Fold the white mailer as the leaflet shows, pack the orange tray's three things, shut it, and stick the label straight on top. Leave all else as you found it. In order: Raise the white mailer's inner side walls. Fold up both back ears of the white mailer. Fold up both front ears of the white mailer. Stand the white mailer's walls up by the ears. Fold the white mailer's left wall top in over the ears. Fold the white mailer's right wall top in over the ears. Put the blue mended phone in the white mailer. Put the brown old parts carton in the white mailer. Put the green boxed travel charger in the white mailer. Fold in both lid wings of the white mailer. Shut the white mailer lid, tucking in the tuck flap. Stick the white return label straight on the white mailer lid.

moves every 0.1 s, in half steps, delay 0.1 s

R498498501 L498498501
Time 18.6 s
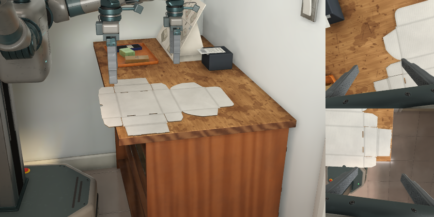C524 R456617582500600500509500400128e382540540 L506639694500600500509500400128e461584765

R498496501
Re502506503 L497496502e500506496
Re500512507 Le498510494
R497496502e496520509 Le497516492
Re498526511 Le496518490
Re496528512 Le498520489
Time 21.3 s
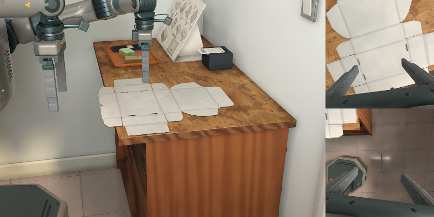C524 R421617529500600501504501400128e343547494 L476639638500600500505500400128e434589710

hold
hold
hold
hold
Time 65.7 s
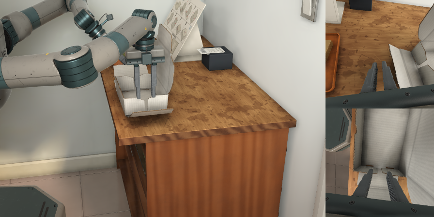C524 R479648613501600500598499521041e435596542 L458652707567574494520474406014e381597789

hold
hold
hold
L508488471
L516472443500500500503
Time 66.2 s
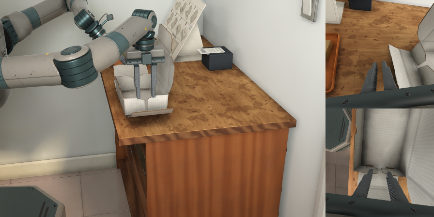C524 R479648613501600500598499521041e435596542 L458652707567574494520474406014e381597789

L521442418
L520420409500500500514e574430429
L519414400
L521422392500500500510
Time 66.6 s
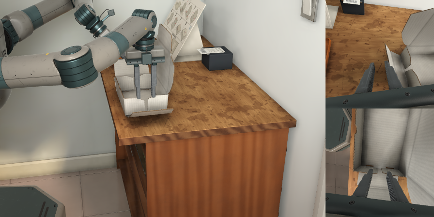C524 R479648613501600500598499521041e435596542 L462642693567574494520474406030e394587778

L524450385
L524478381e586458393
L521506392
L518524406
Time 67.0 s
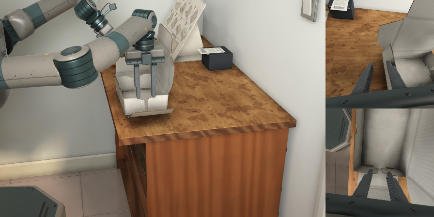C524 R479648613501600500598499521041e435596542 L466636675567574494521474406040e407579762

L512544426
L511556446503502501504
L506562465508502502500
L502564480519502504503e539514449
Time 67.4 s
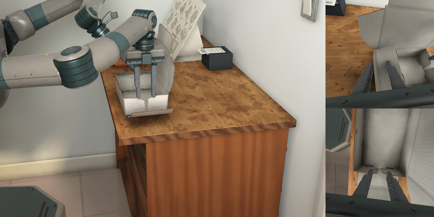C524 R479648613501600500598499521041e435596542 L468644666567574496521475405043e416582752

L498562494528502506500e535502440
L498560501533500507496
L499562503533500507500
L500564500529500508500
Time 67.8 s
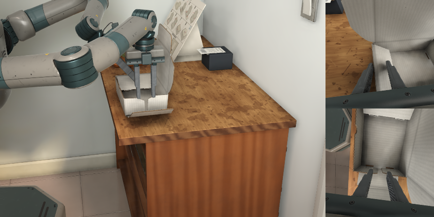C524 R479648613501600500598499521041e435596542 L468653664565576507521491403038e421582742

L499550503520500506500
L499528506511500502486
L498510511
L495508510501502502490
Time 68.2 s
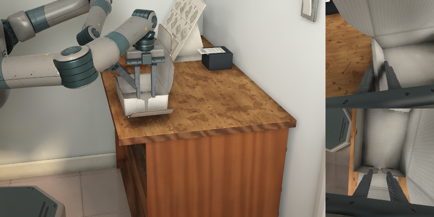C524 R479648612500600500598500521041e435596542 L468658665564576514521500402026e424584737

L496506512501500502490
L495508510502500503490
L496508509504502502490
L497508507504502502490
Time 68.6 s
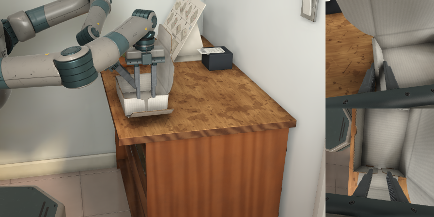C524 R479648612501600500598499521041e435596542 L468658666564576512522498402019e424584739

L497508507505502504490
L498508504507502503491
L498508501504502502493
L499508498503502501495
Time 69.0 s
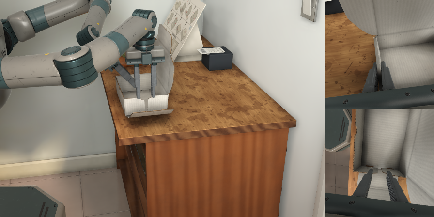C524 R479648613501600500598499521041e435596542 L467658667563576514522500402009e423584739

L499508498501502502495
hold
hold
hold
R493496504501502502500
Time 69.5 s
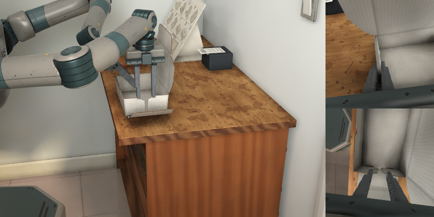C524 R479648613501600500598499521041e435596542 L467658667563576515522500403008e424584738

R488474510501508502500e499480510
R479454527502522503500
R472442546505536504500
R471444563506546506500
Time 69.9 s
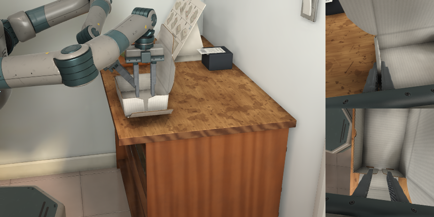C524 R478646614500600500599500517042e435594542 L467658667563576515522501402008e423584738

R472458572506550506496
R477474579506552506500
R478486585506552506491
R480494588508552505500e513490558
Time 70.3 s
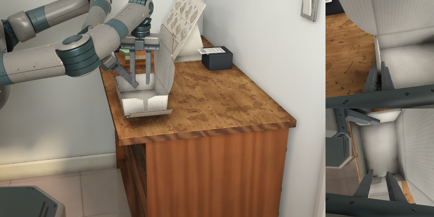C524 R473638626497600504599503488029e436589551 L467658667563576514522500402008e423584739

R483498589509552506491e512494556
R484498591508552505500e510490560
R481498590507552507491
R483498592506552506500
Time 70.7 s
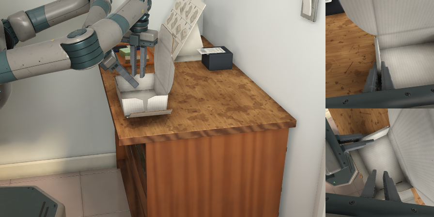C524 R471638640496600509591507460011e437587561 L467658667563576514521500402008e424584739

R485498592506552506495
R493504597508552505500
R503512598508550505495
R510530591508544505500e507512571
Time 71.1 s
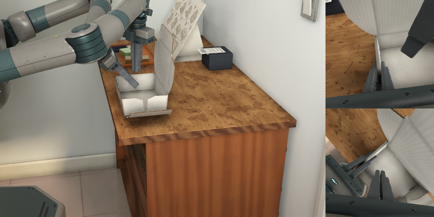C524 R469638653496599512578511439003e438586568 L467658667563576514521500402008e424584739

R514546574505534504500
R511556547504522502500
R506560525
R503558505
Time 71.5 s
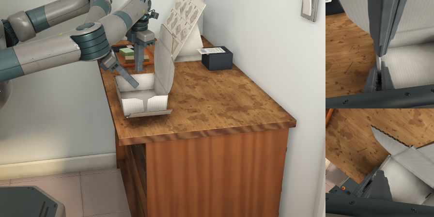C524 R471645667496599516563515424000e440590579 L467658667563576514521500402008e424584739

R500554500
R499554498
hold
hold
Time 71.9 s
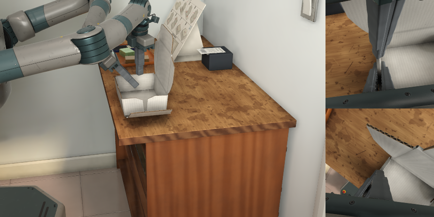C524 R471647667497598518562516423000e440591578 L467658667563576514521500402008e424584739

hold
hold
hold
hold
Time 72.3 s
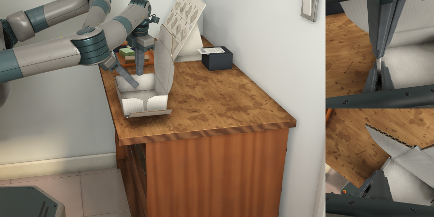C524 R471647667497598519562517423000e440592578 L467659667563576514521501402009e424584739

R500554500 L499504498498502501508
R500556500
hold
hold
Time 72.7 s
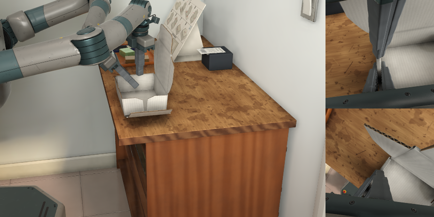C524 R471647667497598519562517423000e440592578 L467659667563576514521501402009e424584739

hold
hold
hold
hold
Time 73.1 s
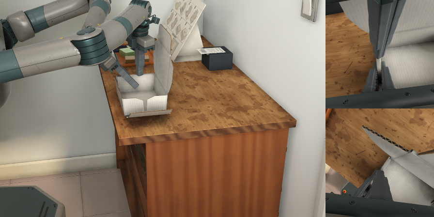C524 R471647667496598519562517423000e440592578 L467659667563576514521500402009e424584739

R500526500 L499502498498500501490
R501498497
R503470482497506499500e495474492
R507446462501514497500
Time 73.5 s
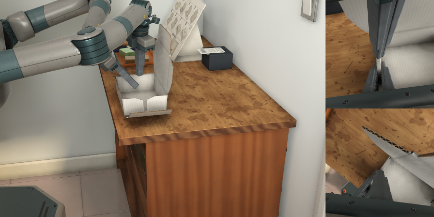C524 R471647667496598517562516423000e440591578 L467659667563576514521500402009e424584738

R513436430504528495500
R514448403507538496500 L497502499
R520468386508546497500
R522482375508548497500e480494375
